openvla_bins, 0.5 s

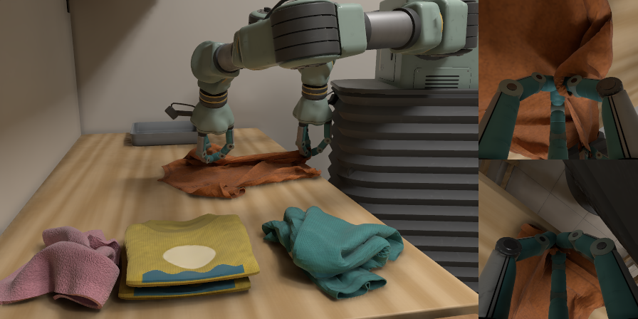R 178 -20 1129, 1 87 49, 26 47 -84, 1, tips 0 -10 145, 6 2 143, -7 5 144. L -66 -7 1038, -7 78 62, -50 -57 66, 0, tips 0 9 143, 5 -5 141, -6 -4 142. Base. Camera 289, 0 -97 -24

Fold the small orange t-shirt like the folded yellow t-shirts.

128 128 128 128 128 128 38 128 128 128 128 128 128 128 128 128 128 128 128 128 128 128 23 128 128 128 128 128 128 128 128 128 128 128 128
